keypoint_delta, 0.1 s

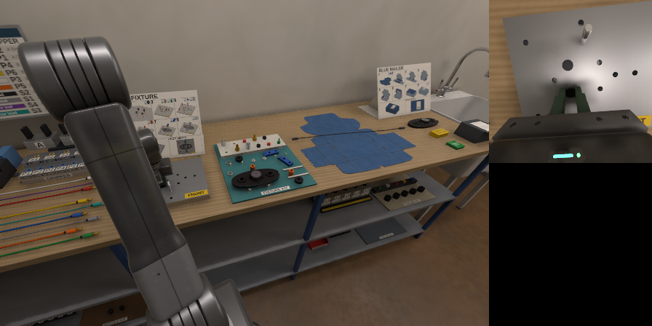R -320 583 585, -6 98 20, 96 0 28, 18. Camera 627, 0 63 77, 100 0 0

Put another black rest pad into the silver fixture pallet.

R499501499487500497515499506
